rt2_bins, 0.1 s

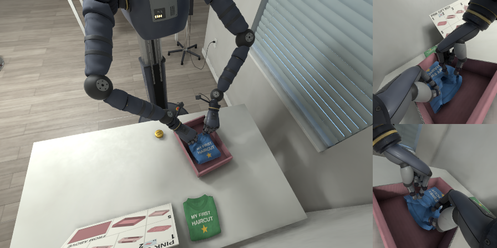R 513 -58 837, 9 27 -96, 89 42 20, 7, tips 14 31 124, 16 62 128, 6 43 74, -10 40 66, -21 40 59. L 512 17 836, 8 -33 -94, -85 48 -24, 0, tips 15 -40 125, 16 -54 126, 6 -45 63, -10 -43 56, -22 -42 51. Base. Camera 840 -350 1677, -43 31 -85, 52 85 5

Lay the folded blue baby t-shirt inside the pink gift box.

0 129 128 129 125 128 133 218 129 128 128 128 128 128 128 128 128 128 128 128 128 128 128 127 129 129 128 128 128 254 128 128 128 128 128 128 128 128 128 128 128 128 128 128 128 128 128 128
